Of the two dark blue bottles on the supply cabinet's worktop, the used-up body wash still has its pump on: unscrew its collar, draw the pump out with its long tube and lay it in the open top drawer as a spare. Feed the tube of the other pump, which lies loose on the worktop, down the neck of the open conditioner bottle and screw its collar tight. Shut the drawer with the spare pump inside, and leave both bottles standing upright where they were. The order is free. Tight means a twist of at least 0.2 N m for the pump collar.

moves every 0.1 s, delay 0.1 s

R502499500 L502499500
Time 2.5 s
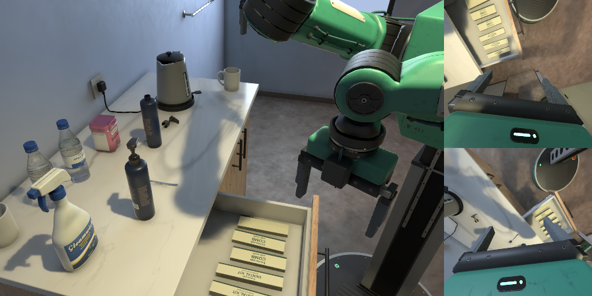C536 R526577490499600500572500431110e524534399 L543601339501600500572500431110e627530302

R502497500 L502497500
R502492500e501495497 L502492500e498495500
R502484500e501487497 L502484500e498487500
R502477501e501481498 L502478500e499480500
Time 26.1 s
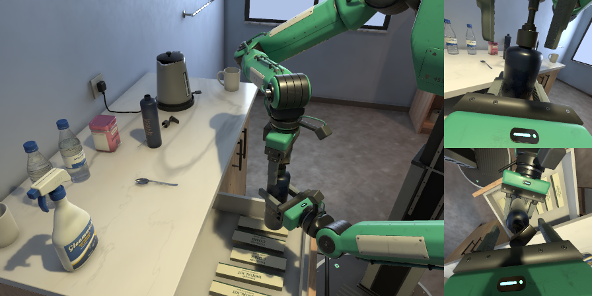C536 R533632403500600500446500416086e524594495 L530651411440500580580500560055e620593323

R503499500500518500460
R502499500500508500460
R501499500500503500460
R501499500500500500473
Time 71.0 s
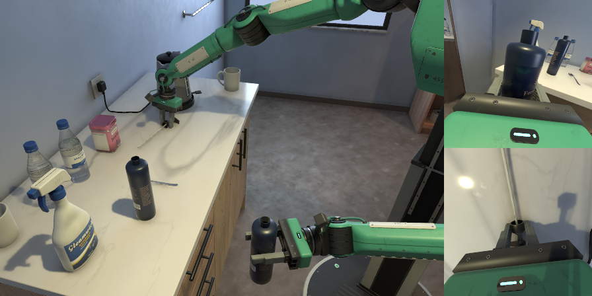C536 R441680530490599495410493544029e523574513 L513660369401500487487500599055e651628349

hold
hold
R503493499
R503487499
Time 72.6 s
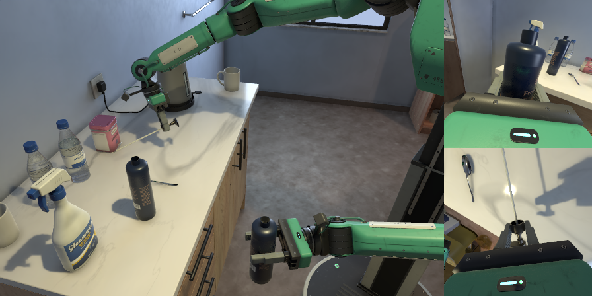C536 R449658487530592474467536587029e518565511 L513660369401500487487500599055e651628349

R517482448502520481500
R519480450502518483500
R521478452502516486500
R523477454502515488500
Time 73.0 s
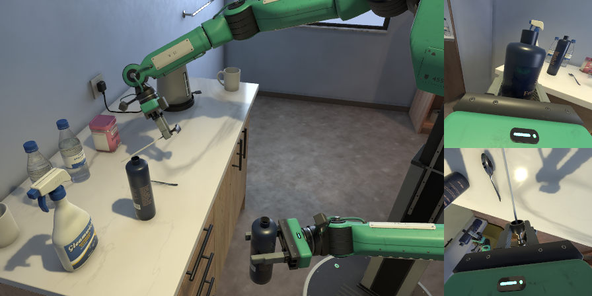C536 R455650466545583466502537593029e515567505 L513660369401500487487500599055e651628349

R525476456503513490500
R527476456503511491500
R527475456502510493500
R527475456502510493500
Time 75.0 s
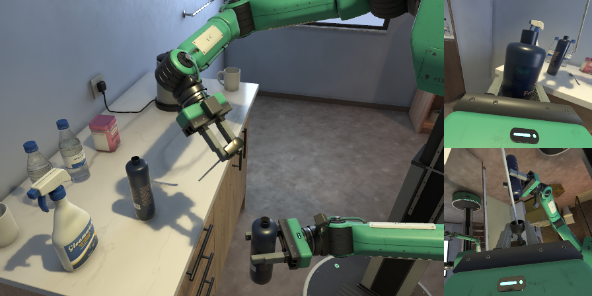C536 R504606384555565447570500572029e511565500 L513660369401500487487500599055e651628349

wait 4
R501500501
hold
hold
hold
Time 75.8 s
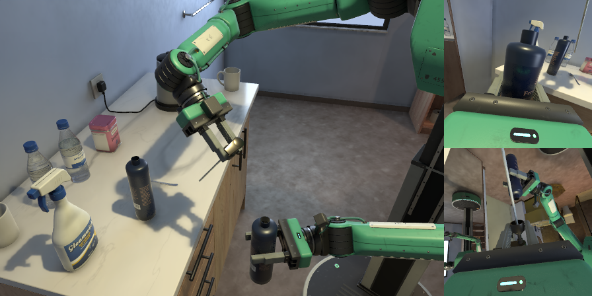C536 R504606384555564447570500572029e511565500 L513660369401500487487500599055e651628349

R505495498498501499500
R509491494496503497500
R515484488493505495500
R520477482489507492500
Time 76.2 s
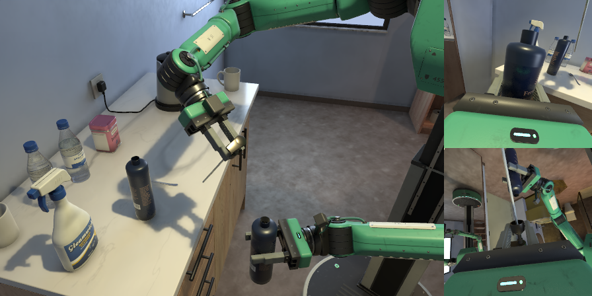C536 R506604382555561443572500570029e512565501 L513660369401500487487500599055e651628349

R526470477485509489500
R529466474483510487500
R528469475483509486500
R524475477484508487500
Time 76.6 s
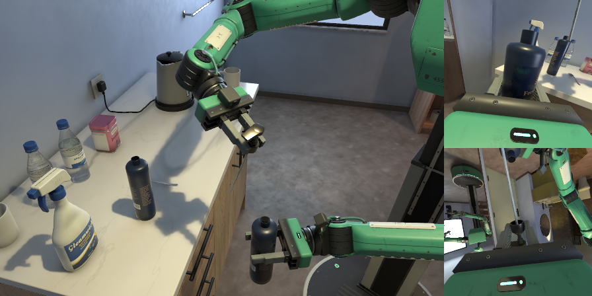C536 R516592373555538426580502560029e514566503 L513660369401500487487500599055e651628349

R519485482485506489500
R514494487487503491500
R509501492490501493500
R505504496493501496500
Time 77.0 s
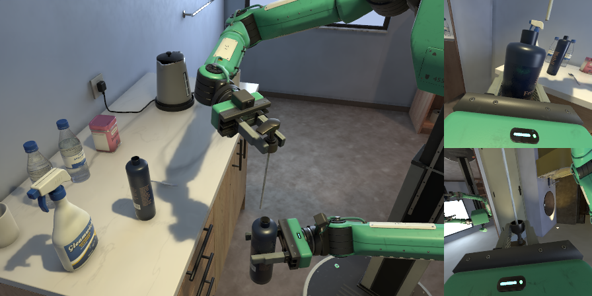C536 R523587366554511417584500554029e517576503 L513660369401500487487500599055e651628349

hold
hold
R502498500500500500500
hold
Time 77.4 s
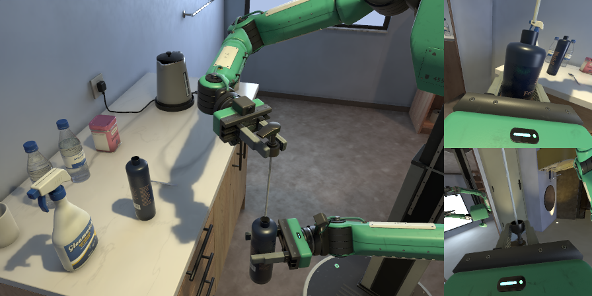C536 R523588365553508416584500554029e518578502 L513660369401500487487500599055e651628349

R502499500
R502502500
R502507500
R502514500
R502521501
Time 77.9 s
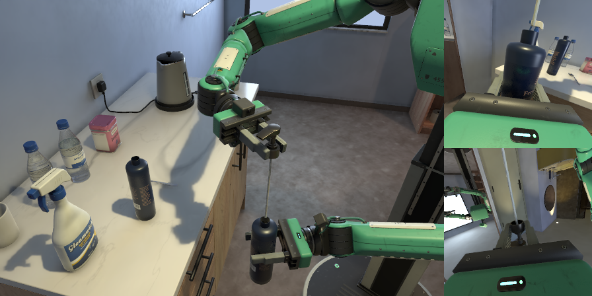C536 R523589365554508416584500554029e519579502 L513660369401500487487500599055e651628349

R502529501500503500500
R502536500500505500500
R502541500500508500500
R502544500501509500500
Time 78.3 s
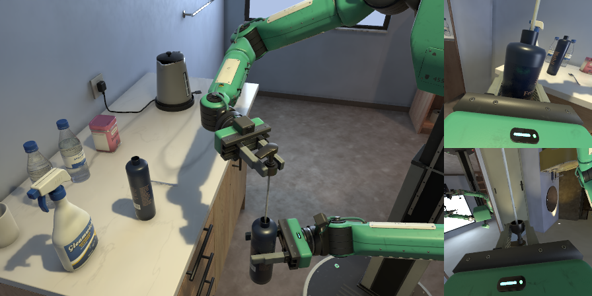C536 R523601365551508414586500551029e522584502 L513660369401500487487500599055e651628349

R502546500501509500500
R501545500500509501500
R501540500500508501500
R501534500501507500500e518522498
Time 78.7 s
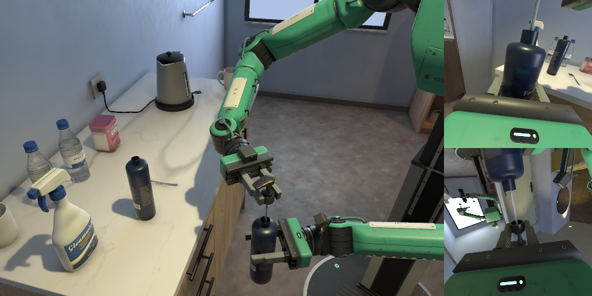C536 R523620365539507408592500539029e529594503 L513660369401500487487500599055e651628349

R502524500501505500500
R502514501500503500500
R501505501
R502501500
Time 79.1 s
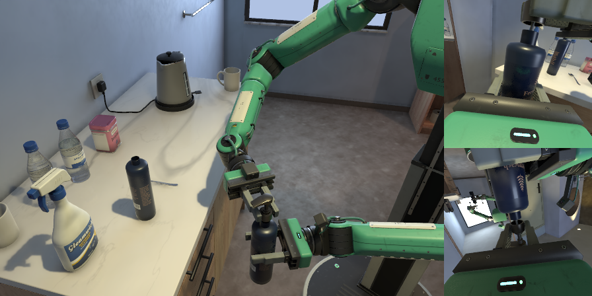C536 R523631365532508406595500532029e535601502 L513660369401500487487500599055e651628349

hold
hold
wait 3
R502500500499501500500
R502502500
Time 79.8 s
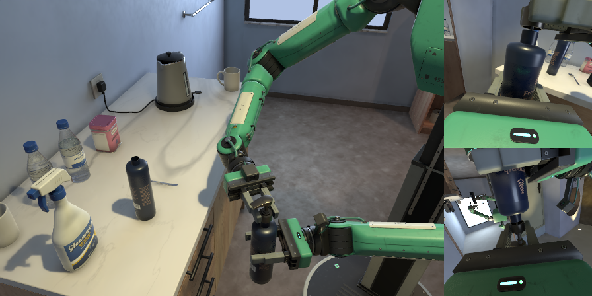C536 R523632365532508406595500532029e535601502 L513660369401500487487500599055e651628349

R502505500
R501505500
R501505500
R501503500
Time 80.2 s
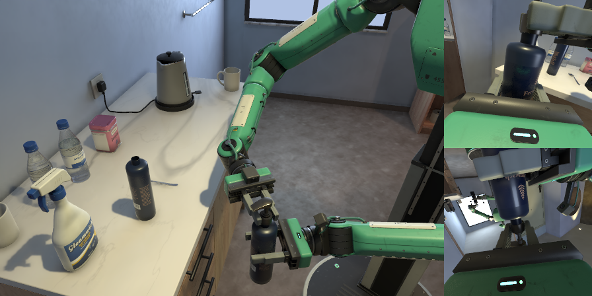C536 R523634365531507405595500531029e536603502 L513660369401500487487500599055e651628349

R502502500
hold
hold
hold
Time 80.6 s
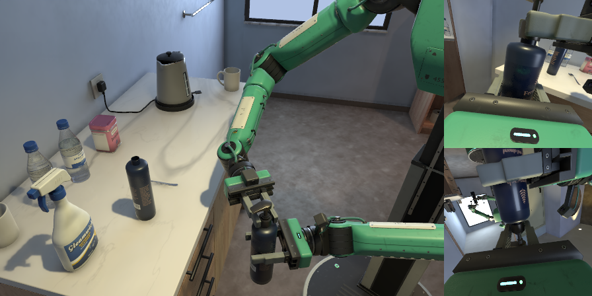C536 R523636364531507405595500531029e537604501 L513660369401500487487500599055e651628349

R502499500500500501540
R502499500500500501540
R502499500500500500538
hold
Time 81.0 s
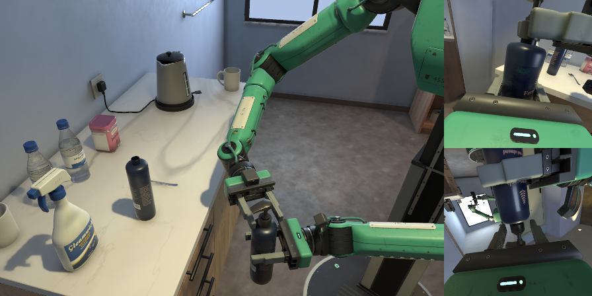C536 R523636364531507405595501531064e537604501 L513660369401500487487500599055e651628349

hold
R501498500
R501495503
R499489507
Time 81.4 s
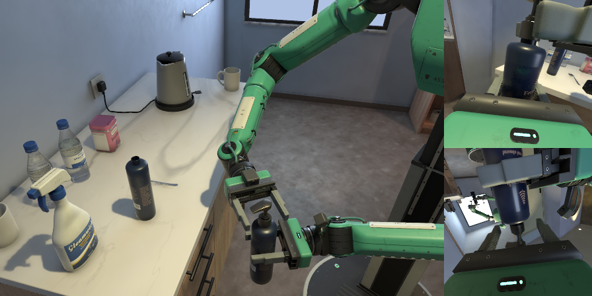C536 R523636364531507405595500531080e537604501 L513660369401500487487500599055e651628349

R498483511500499503500
R498480513500499508500
R499481512500499517500
R500485508499498527500
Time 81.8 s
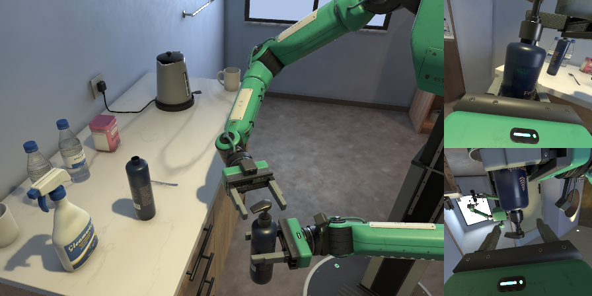C536 R521630368531508405595505532080e535598506 L513660369401500487487500599055e651628349

R501490503499495537500
R502494500500493543500
R502495499500490546500
R502496499500488546500
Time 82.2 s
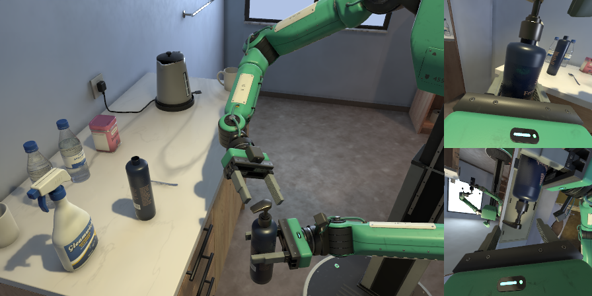C536 R521626370529523407579549536080e530590509 L513660369401500487487500599055e651628349

R502496499501486546500
R503496500501484545500e484479496
R502496500502482544500e487484494
R503496500503480543500
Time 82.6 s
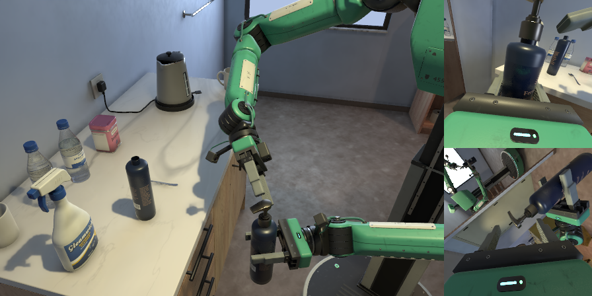C536 R521624370525541412524585547080e523580509 L513660369401500487487500599055e651628349

R502496499503478542500
R503497499504475541500
R502497499504473539500
R502497499505472537500
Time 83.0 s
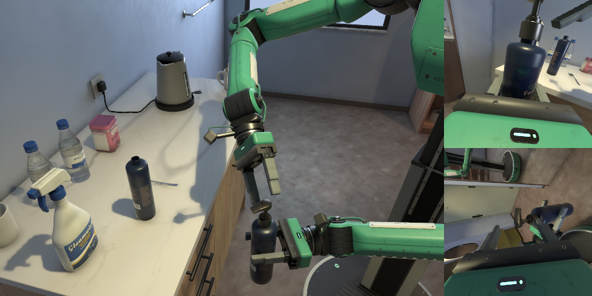C536 R521623370520559421456577546080e519576505 L513660369401500487487500599055e651628349

R503498499505470536500
R503497499506468535500
R502498499506466533500
R502498498507465530500
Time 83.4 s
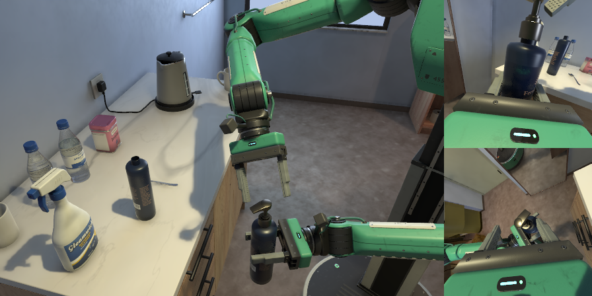C536 R522623369515573434409537520080e515576499 L513660369401500487487500599055e651628349

R502499498507463528500
R502499498508461527500
R503498499508460525500
R503497499508459523500e489495474
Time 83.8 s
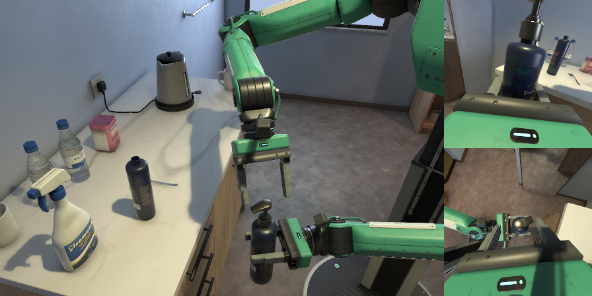C536 R521623368512585449405495470080e511576490 L513660369401500487487500599055e651628349

R502498499508458521500
R502498498509457520500
R503498498510456518500
R503497499510456515500
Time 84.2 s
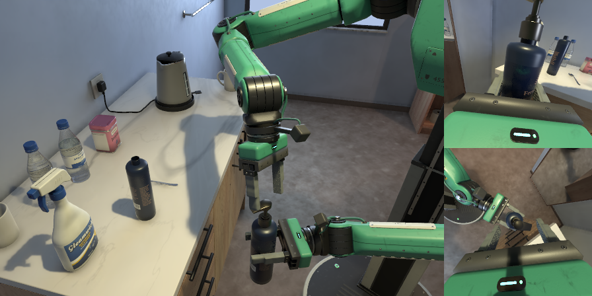C536 R522622368508594466444476421080e507574480 L513660369401500487487500599055e651628349

R503497499511455512500
R502497499511455511500
R502496499511457508500
R502496499510461506500
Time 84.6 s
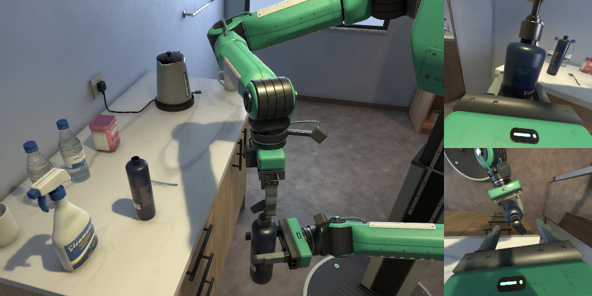C536 R522622367503599486508485401080e504571468 L513660369401500487487500599055e651628349

R502497499508469504500
R502498500506479502500
R503498500503489501500
R502498500501496500500
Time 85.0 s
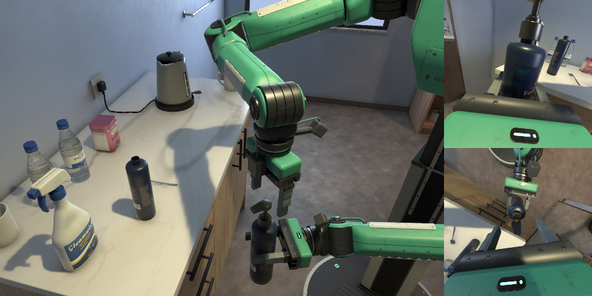C536 R522621367500600499552499414080e503569459 L513660369401500487487500599055e651628349

hold
hold
hold
R502503500500499500490
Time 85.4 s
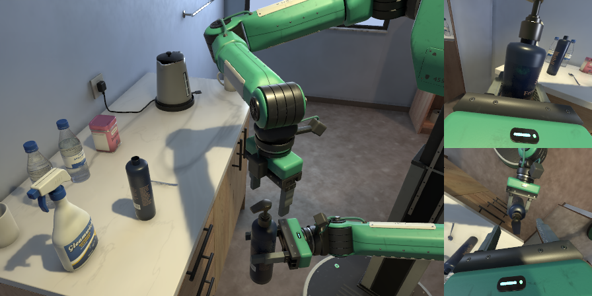C536 R522621367500600500555500416080e502569459 L513660369401500487487500599055e651628349

R501507501
R501514502500498500500
R500519502500498501500
R500522502500498501500
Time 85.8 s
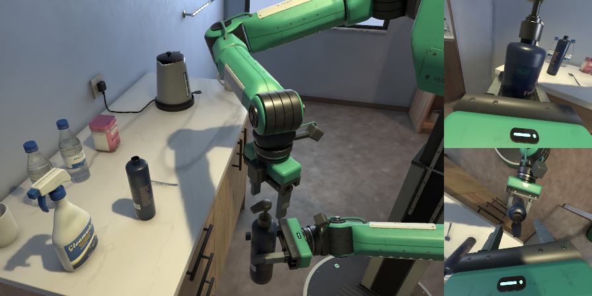C536 R522625367500600500557500418070e503570459 L513660369401500487487500599055e651628349

R501522502500498500500
R501520501
R502517501
R502512501
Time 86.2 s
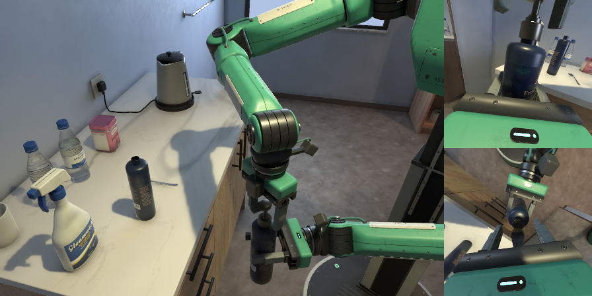C536 R521635367500600500558500419070e504573460 L513660369401500487487500599055e651628349

R502507500
hold
hold
R502499500500500500460
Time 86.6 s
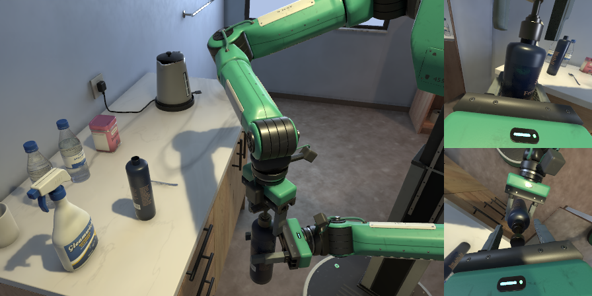C536 R521638368500600500558500419070e505575460 L513660369401500487487500599055e651628349

R502499500500500500460
R502499500500500500466
hold
hold
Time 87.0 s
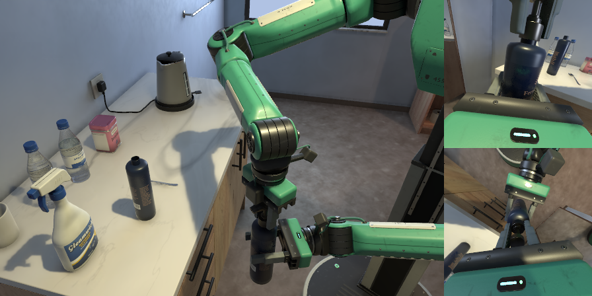C536 R521638367500600500558500419029e505575460 L513660369401500487487500599055e651628349

hold
R501498501500505501495
R501499501500512501500
R501499501500524501500
R501499500500535501500
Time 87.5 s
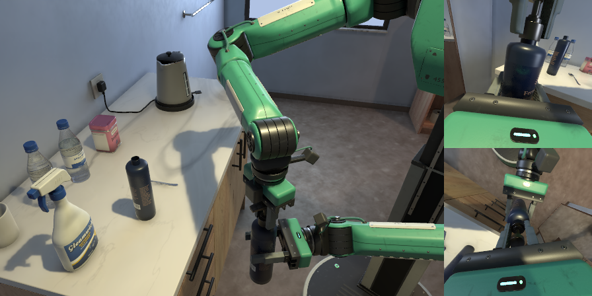C536 R521638367500600500548500412029e505575460 L513660369401499487487501599055e651628349

R501499500501545501500
R501499500501551502500
R501499501501554502500
R501499501501555502500
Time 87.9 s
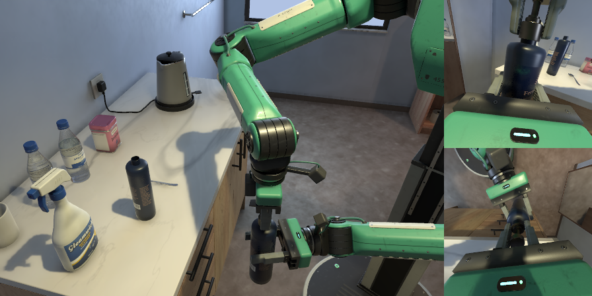C536 R521638367501600500484500401029e506578460 L513660369401499487487500599055e651628349

R501500501501555502500
R501500501501554502500
R501500501501555502500
R501499501501555502500
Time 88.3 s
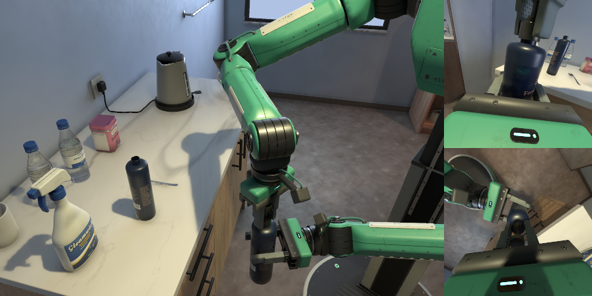C536 R521638367501600499419501442029e508583461 L513660369401499487487501599055e651628349

R501499501501555502500
R501500501502555503500
R501500501502555503500
R501500501502555503500
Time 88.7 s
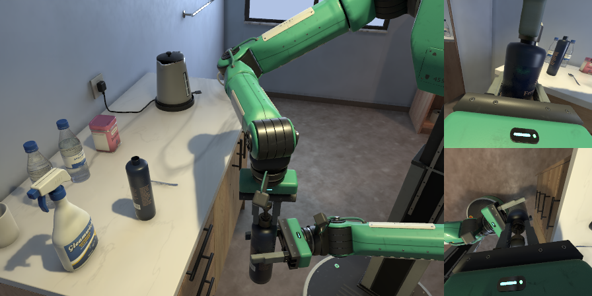C536 R521638367501600499402501518029e511588461 L513660369401499487487500599055e651628349

R501500501502555503500
R501500501502555503500
R501500502502555503500
R501500502502555502500
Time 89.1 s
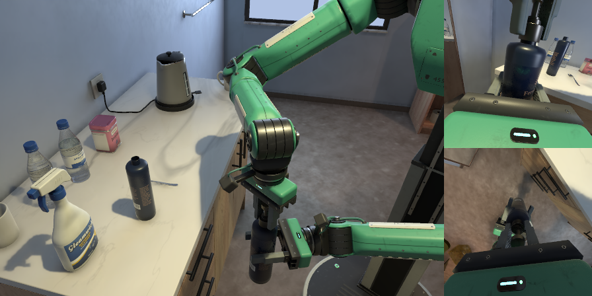C536 R521638367501600499444502583029e515594461 L513660369401499487487500599055e651628349

R501501502503554502500
R501501502503555502500e507509495
R501500502503555502500
R501500501503554502500e500501496
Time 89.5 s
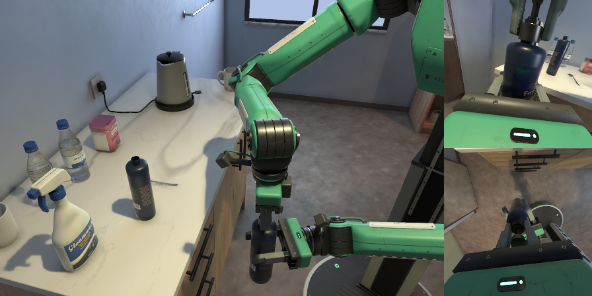C536 R521638367500600498520502598029e519599461 L513660369401499487487500599055e651628349

R501501501503548501500
R501500502502541501500
R501500502502529501500
R502500501502518501515
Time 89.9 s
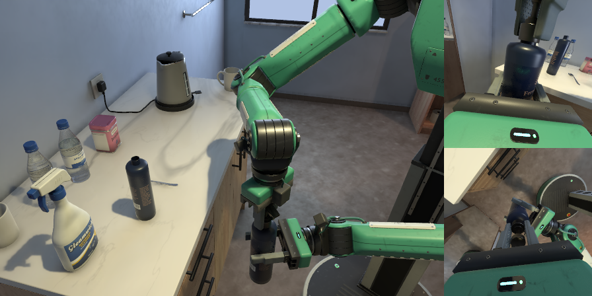C536 R521638367500600498575501566029e521602461 L513660369401500487487500599055e651628349

R502500501502509500500
R502499500501503500500
hold
R502499500500499501540
